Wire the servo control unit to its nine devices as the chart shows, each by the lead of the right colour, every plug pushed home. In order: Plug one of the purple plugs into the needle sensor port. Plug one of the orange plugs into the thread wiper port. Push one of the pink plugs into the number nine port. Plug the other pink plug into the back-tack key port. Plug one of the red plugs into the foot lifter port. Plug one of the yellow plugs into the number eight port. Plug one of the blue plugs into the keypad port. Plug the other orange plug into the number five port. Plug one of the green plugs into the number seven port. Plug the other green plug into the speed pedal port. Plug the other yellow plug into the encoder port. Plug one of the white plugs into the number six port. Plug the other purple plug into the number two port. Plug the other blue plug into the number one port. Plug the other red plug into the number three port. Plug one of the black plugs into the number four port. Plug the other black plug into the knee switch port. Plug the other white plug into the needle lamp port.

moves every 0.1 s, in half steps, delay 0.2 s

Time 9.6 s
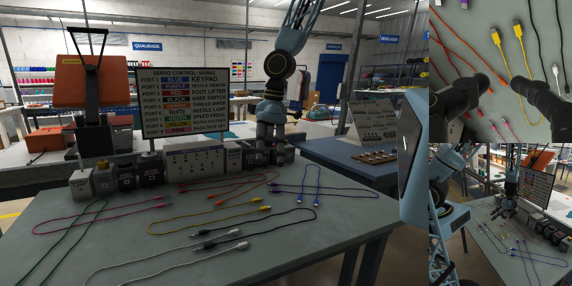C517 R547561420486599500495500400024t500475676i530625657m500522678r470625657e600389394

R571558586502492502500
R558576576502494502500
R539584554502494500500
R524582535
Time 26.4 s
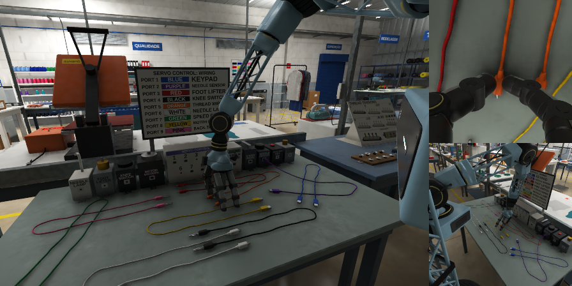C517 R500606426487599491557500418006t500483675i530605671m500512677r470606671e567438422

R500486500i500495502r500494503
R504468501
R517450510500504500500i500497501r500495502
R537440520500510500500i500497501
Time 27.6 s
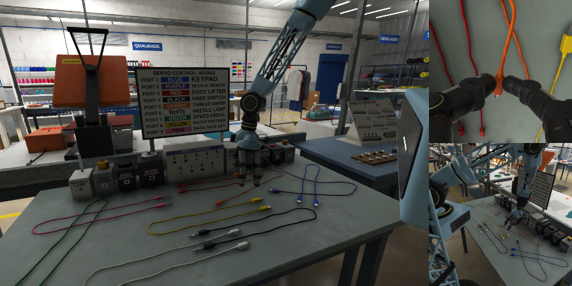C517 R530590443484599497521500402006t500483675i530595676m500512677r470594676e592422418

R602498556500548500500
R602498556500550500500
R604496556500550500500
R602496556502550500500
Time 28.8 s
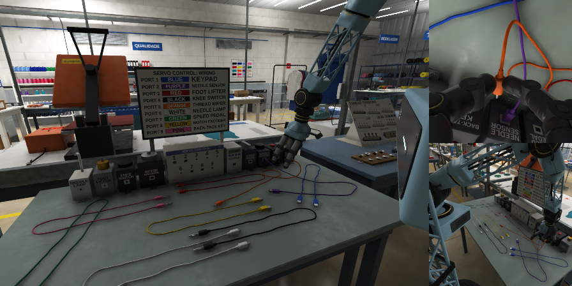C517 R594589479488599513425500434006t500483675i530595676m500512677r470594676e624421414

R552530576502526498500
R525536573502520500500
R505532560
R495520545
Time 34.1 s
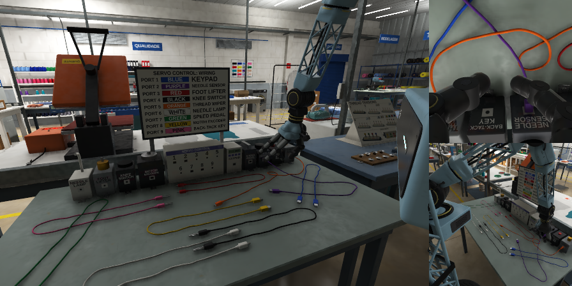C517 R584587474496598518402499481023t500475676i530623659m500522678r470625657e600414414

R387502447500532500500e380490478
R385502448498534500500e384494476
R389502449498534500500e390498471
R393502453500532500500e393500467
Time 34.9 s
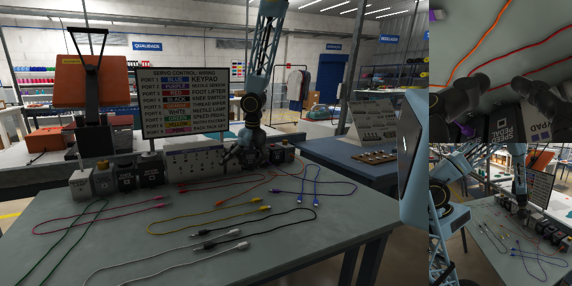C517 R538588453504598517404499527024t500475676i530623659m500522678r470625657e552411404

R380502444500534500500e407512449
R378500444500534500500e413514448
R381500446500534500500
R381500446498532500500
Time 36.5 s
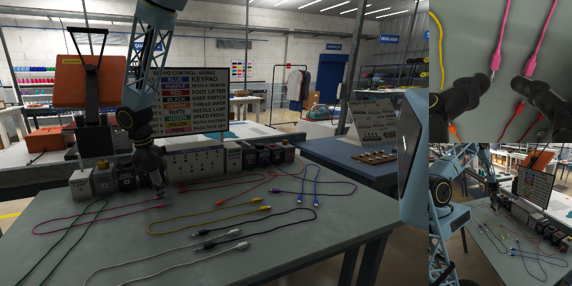C517 R449596413514599509450499587024t500475676i530623659m500522678r470625657e493433366

R500500500500500500500
hold
hold
R504508500498502500500
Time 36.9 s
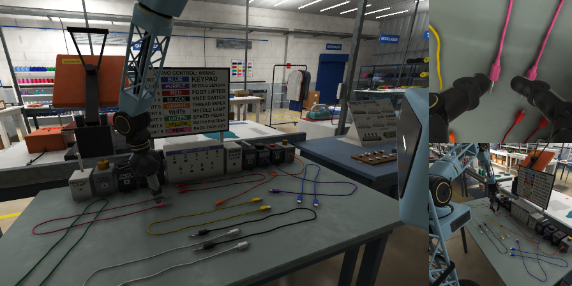C517 R448598412514599509450499587024t500475676i530623659m500522678r470625657e492434366

R510518499
R510528499498502502500
R506532497
R502528498
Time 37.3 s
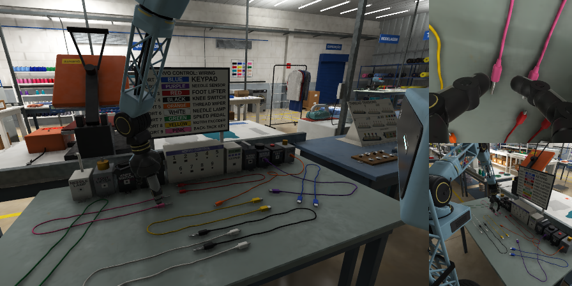C517 R449600412514599508451500587024t500475676i530623659m500522678r470625657e492436367

R500520500
R500510500
hold
hold
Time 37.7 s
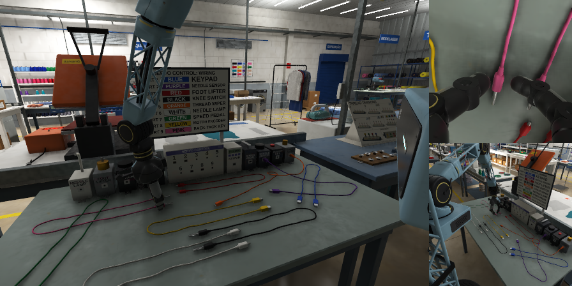C517 R450605412513599507451500587024t500475676i530623659m500522678r470625657e491440368

R500500500
R500502500
hold
hold
hold
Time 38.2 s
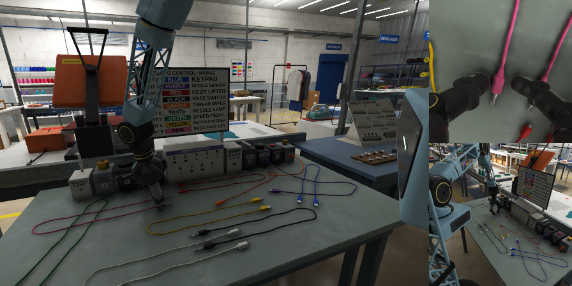C517 R450606411513599508451500587024t500475676i530623659m500522678r470625657e491440368

R500502500
hold
R502504500
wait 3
R500502500t500503500i500502498m500497500
R500500500t500504500m500496500
Rt500504500m500496500
Rt500505500m500496500
Rt500504500m500496500
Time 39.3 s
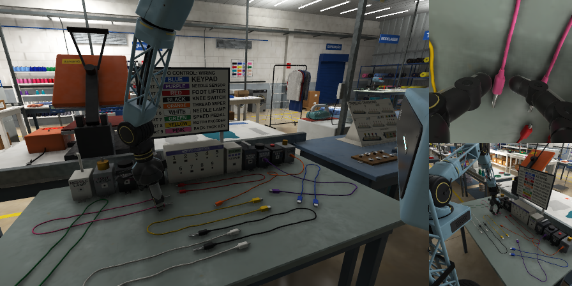C517 R450606411513599507451500587017t500479676i530622659m500519678r470625657e491440368

Rt500504500m500496500
Rt500505500m500495500
Rt500501500m500499500
Rt500509496i500501499m500485493r500497502
Rt500519491i500497502m500470484r500494505
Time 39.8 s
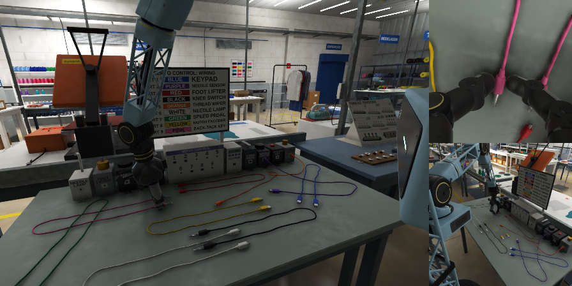C517 R450606411513599507451500587010t500482676i530622659m500516678r470625657e491440368

Rt500526486i500493505m500461476r500493506
Ri500492506m500463478r500492506
Rt500526486i500495504r500492506
Rt500526487i500498501m500463479r500492506
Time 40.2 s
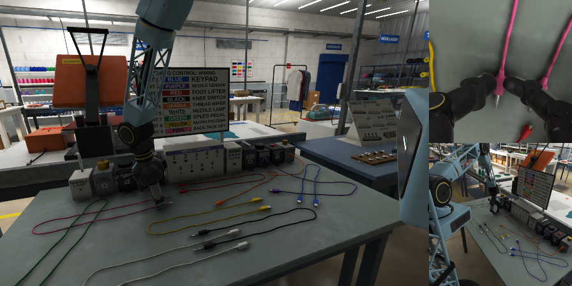C517 R450606411513599507451500587006t500484675i530616665m500513677r470620661e491440368

Rr500492505
R500498500i500499500r500492505
R502484502i500495503r500492505
R504468503i500493504r500492505
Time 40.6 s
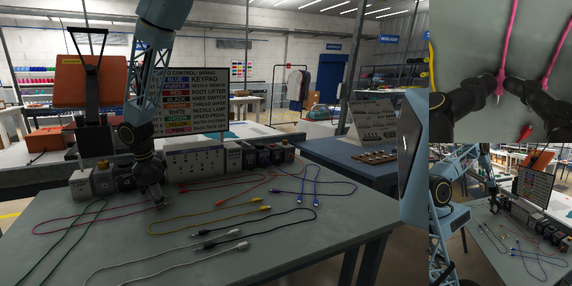C517 R450606411513599508451500587005t500484675i530608670m500513676r470611668e491440368

R519448510500492500500i500493504r500492504e525452507
R537438520500480500500e538438515
R561442535500462500500i500496502r500496502e552434528
R580456545500448498500r500496501e559440539
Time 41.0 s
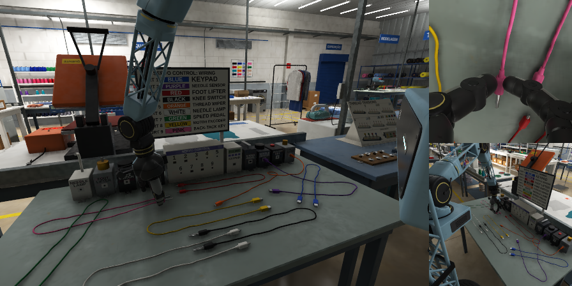C517 R452598413513599508448500585005t500484675i530602673m500513676r470599674e496431369

R586474548500442498500
R582484546500440498500i500497501r500498501
R580492545500440498500
R578494543500440498500
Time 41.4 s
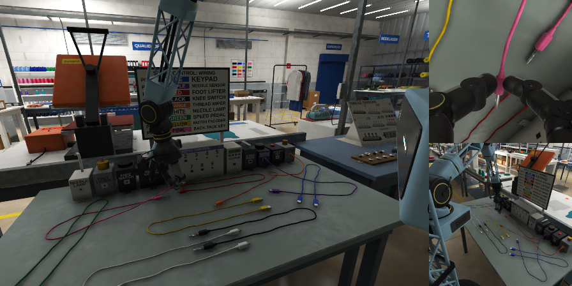C517 R466590420510599512424500564005t500484675i530599675m500513676r470594676e505422375

R578494543500442500500i500498501
R578496543500442500500
R578496545500440500500
R577500549500440500500
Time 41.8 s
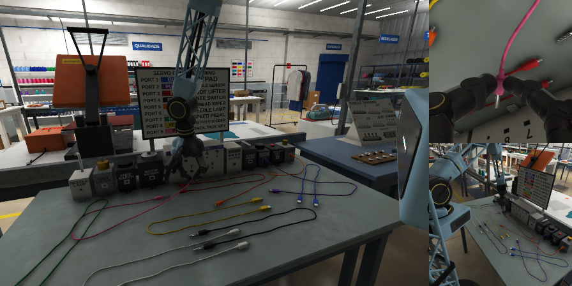C517 R482589429504599515403500526005t500484675i530596676m500513676r470595676e518417385

R573508555500444500500
R568514562500448500500
R553524568500454498500
R533534574500462500500
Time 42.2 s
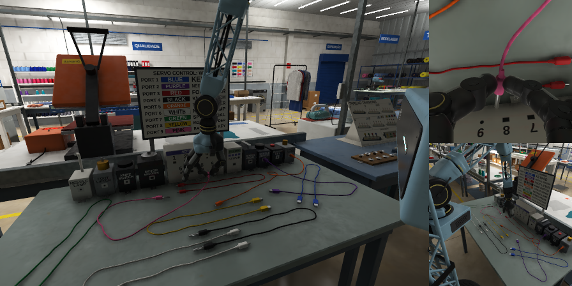C517 R497589440497599515401500483005t500484675i530595676m500513676r470595676e535415397

R514534567500476500500
R503524554500490502500
R496510531
hold
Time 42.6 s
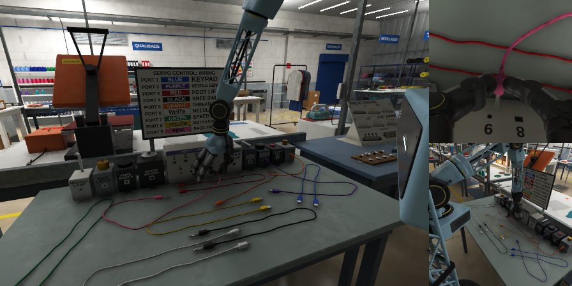C517 R505595454494599513410501456005t500484675i530595676m500513676r470595676e551424411

hold
hold
R500500500
hold
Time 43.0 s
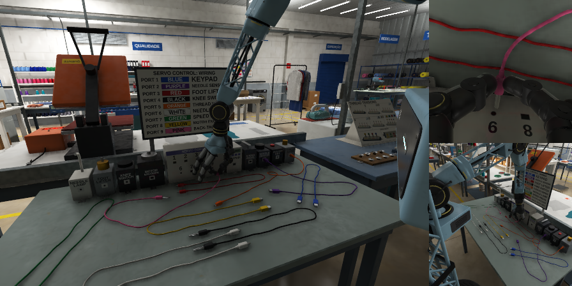C517 R504597458493599513410500456005t500484675i530595676m500513676r470595676e554427414

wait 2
R500500500500498500500t500526486i500503498m500464479r500504498
Ri500516491r500516491
Ri500516491r500516491
Ri500516490r500516490
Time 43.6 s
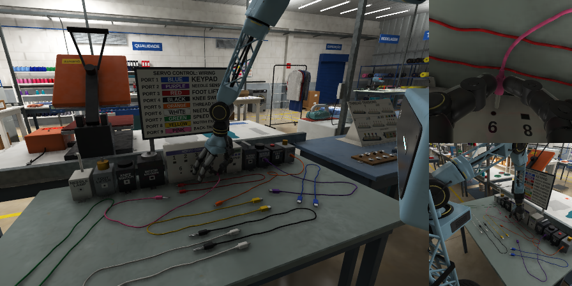C517 R504597458493599514411500455005t500484675i530596676m500513676r470597676e554427414

Ri500515489r500515489
Ri500514489r500514489
Rr500511492
Ri500506495r500506495
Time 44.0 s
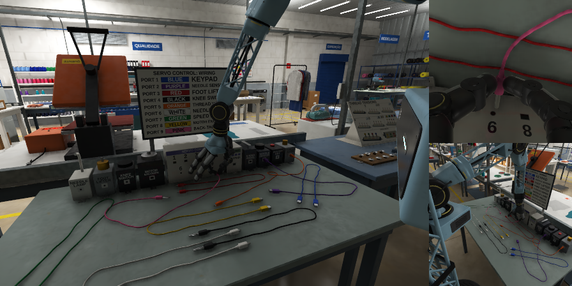C517 R504597458493599514411500455005t500484675i530617663m500513676r470617663e554427414

Ri500504497r500503497
hold
hold
R500498504500502500500
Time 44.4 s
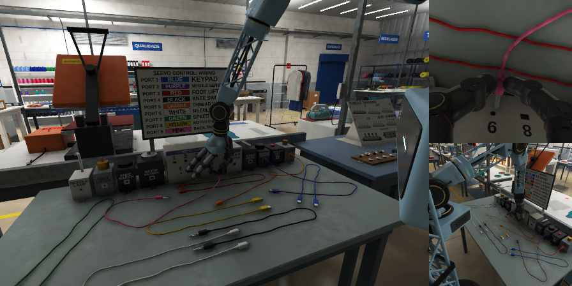C517 R504597458493599514411500455005t500484675i530626655m500513676r470625656e554427414

R499498510500504498500
R498498514500506498500
R494500517
R496500517
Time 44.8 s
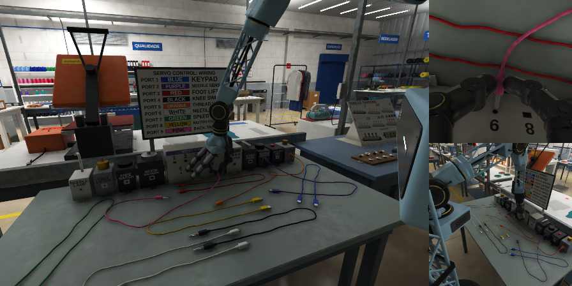C517 R504597459494599514410500457005t500484675i530627655m500513676r470626655e554427414

R496500515
R495500511
hold
hold
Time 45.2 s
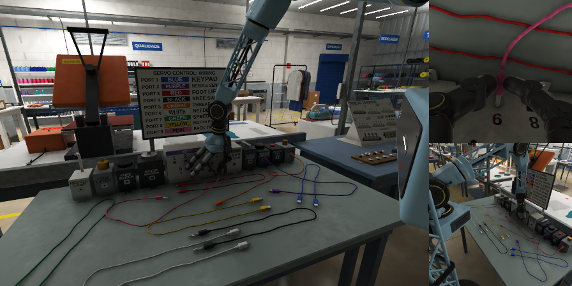C517 R503597462494599514409500458005t500484675i530627655m500513676r470626655e555429415

hold
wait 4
R499500506502496502500
R496500513504486501500
R492500519504484501500
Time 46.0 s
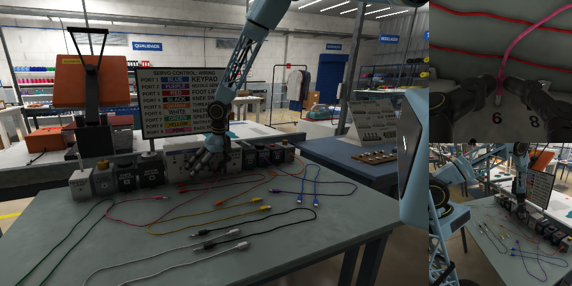C517 R503597463494599514409500458005t500484675i530627655m500513676r470626655e555430415

R489498528
R488498532502498502500
R490500531
R491504527
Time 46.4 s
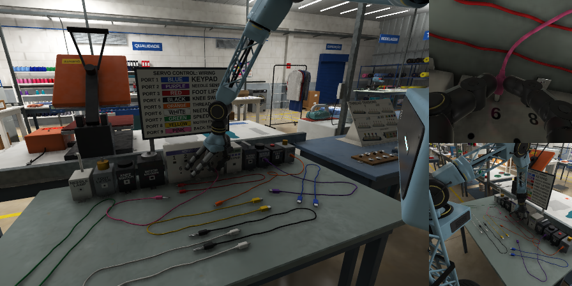C517 R502597465492599515413501451005t500485674i530627655m500513676r470626655e557431416

R496506521
hold
hold
hold
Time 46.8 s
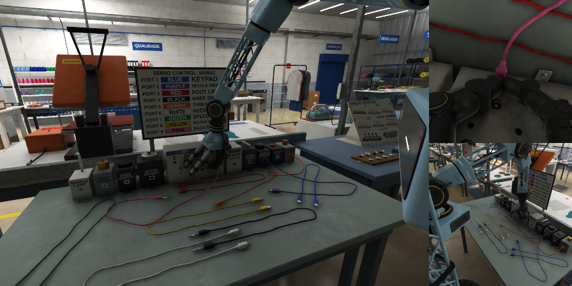C517 R501596468492599515413500451000t500491672i530627655m500510675r470626655e558432417

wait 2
R501508510
R501508508t500510495m500482492
R503508506t500499500m500501500
R504508501
R506508497t500497500m500502500
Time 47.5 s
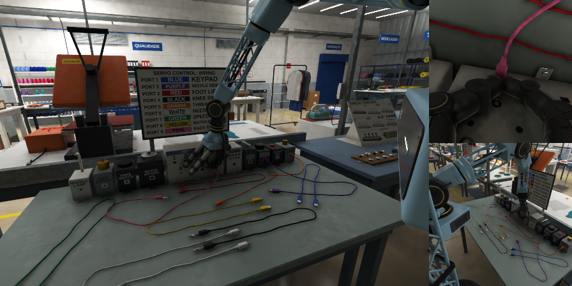C517 R500596468492599515413500451000t500491672i530627655m500510675r470626655e558432417

R505508493
hold
Rt500493501m500503500
Rt500488503i500499501m500507501r500499501
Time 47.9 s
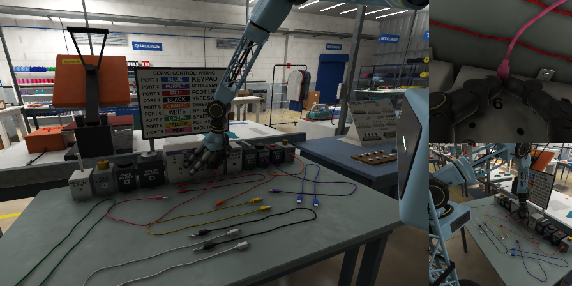C517 R501596468492598516413501451001t500489671i530627655m500513676r470626655e557432417

Rt500484505m500509502
Rt500486505m500509503
Rt500494502i500499501m500504501
Rt500499501r500500501
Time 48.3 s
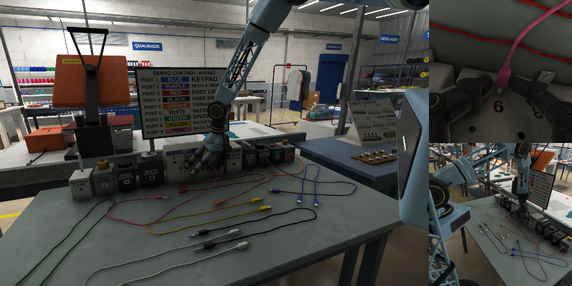C517 R501597468492598516413501451020t500478674i530626656m500521677r470625656e557432417

Rt500502500m500499500
hold
hold
hold
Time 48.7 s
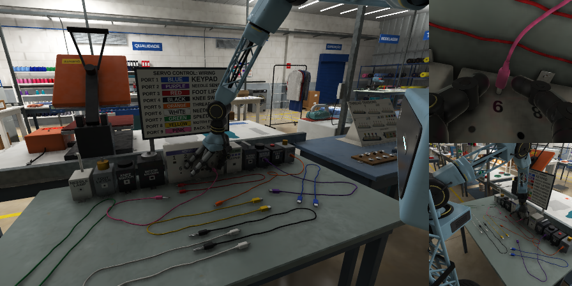C517 R501597468492598516413501451024t500475676i530625657m500523678r470625657e557432417

hold
R501502496
R503502492502500502500
R503504490506502503500
R501502492511504505500
R499504492511504507500
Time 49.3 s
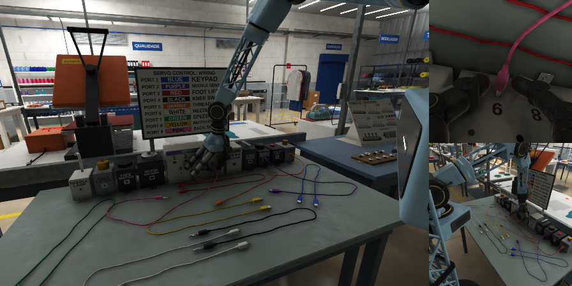C517 R502597467491598518413500451024t500475676i530625657m500523678r470625657e554431415

R501502494511504507500
R503504494509504505500
R499500494509502505500
hold
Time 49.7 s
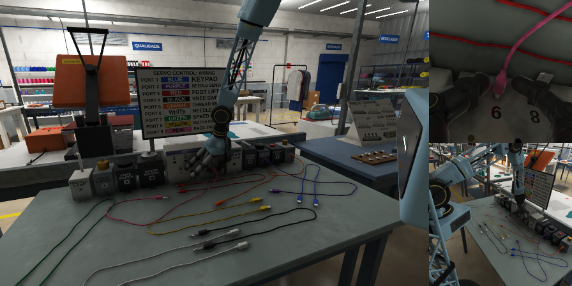C517 R502598466487596524411500454024t500475676i530625657m500523678r470625657e545428410

R500498498
hold
hold
Rt500502500m500498500
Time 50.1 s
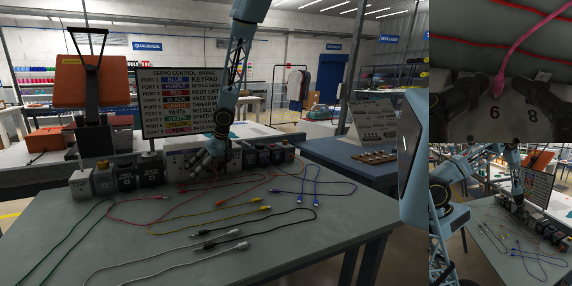C517 R502598465486595527411500454024t500475676i530625657m500523678r470625657e537426405

Rt500505500m500495500
Rt500505500
Rt500505500m500495500
Rt500505500m500495500
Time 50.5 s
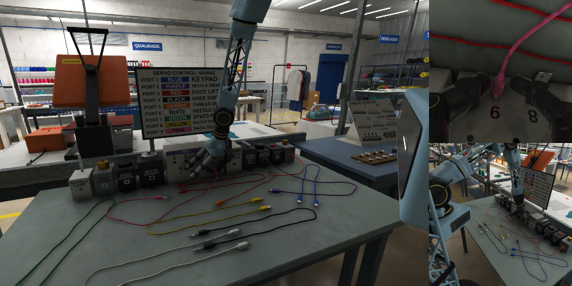C517 R502598465486595527411500454019t500478676i530625657m500520678r470625657e537426405

Rt500500499m500495500
R500500500t500505498m500493497
Rt500515493i500496503m500478489r500496503
Rt500526488i500493506m500465480r500493506
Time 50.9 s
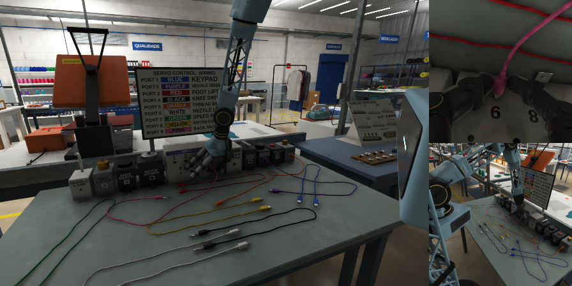C517 R502598465486595527411500454013t500480676i530625657m500516678r470625657e537426405

Rt500528486i500492506m500462477r500493506
Rt500525488i500492506r500492506
Ri500492506m500461477r500492506
Ri500492505r500492506
